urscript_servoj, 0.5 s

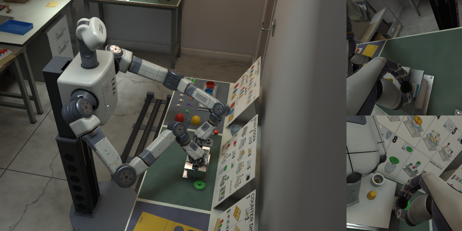R joints 36 16 -49 100 5 -95 62, 565 -77 99, -1 0 -100, 97 -25 -1, 21, tips 15 28 124, 24 65 125, 5 64 125, -10 42 57, -22 41 51. L joints 66 13 -68 50 98 -95 -103, 568 60 99, 0 0 -100, 73 69 0, 21, tips 15 -29 124, 24 -64 125, 7 -66 125, -10 -42 56, -22 -42 51. Torso joints 758. Base. Camera 667 -1271 1405, -14 75 -64, 98 19 2
servoj([0.6263, 0.2856, -0.8577, 1.7521, 0.0886, -1.6541, 1.0755]) # right
rq_move(198) # right
set_thumb([0.015, 0.028, 0.124]) # right
set_index([0.024, 0.065, 0.125]) # right
set_middle([0.005, 0.064, 0.125]) # right
set_ring([-0.010, 0.042, 0.057]) # right
set_little([-0.022, 0.041, 0.051]) # right
servoj([1.1438, 0.2223, -1.1954, 0.8677, 1.7102, -1.6541, -1.7977]) # left
rq_move(198) # left
set_thumb([0.015, -0.029, 0.124]) # left
set_index([0.024, -0.064, 0.125]) # left
set_middle([0.007, -0.066, 0.125]) # left
set_ring([-0.010, -0.042, 0.056]) # left
set_little([-0.022, -0.042, 0.051]) # left
set_torso([0.758])
set_base([0.000, 0.000, 0.0000])

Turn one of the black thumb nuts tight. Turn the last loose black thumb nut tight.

servoj([0.7496, 0.5458, -0.9183, 1.6859, 0.8836, -1.1090, 0.0328]) # right
rq_move(173) # right
set_thumb([0.015, 0.024, 0.124]) # right
set_index([0.024, 0.069, 0.125]) # right
set_middle([0.005, 0.069, 0.125]) # right
set_ring([-0.010, 0.041, 0.059]) # right
set_little([-0.021, 0.041, 0.052]) # right
servoj([0.9433, 0.5328, -1.1008, 1.4731, 1.3835, -1.0706, -0.6030]) # left
rq_move(177) # left
set_thumb([0.015, -0.025, 0.124]) # left
set_index([0.024, -0.068, 0.125]) # left
set_middle([0.007, -0.069, 0.125]) # left
set_ring([-0.010, -0.041, 0.057]) # left
set_little([-0.022, -0.041, 0.053]) # left
